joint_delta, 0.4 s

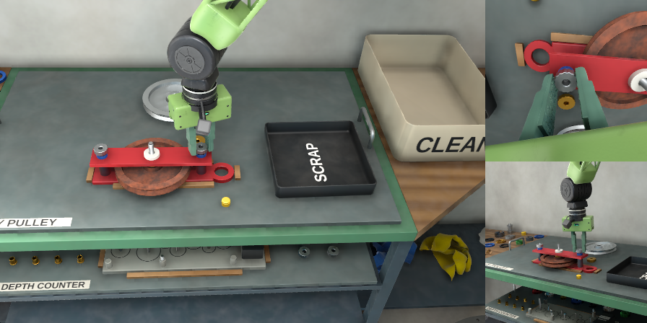R joints -4 46 101 0 33 -129, 874 54 81, 0 0 -100, 74 68 0, 25. Torso joints 658. Camera 567 758 775, 21 -70 -68, -94 -33 4

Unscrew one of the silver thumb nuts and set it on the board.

R500500500499500165475
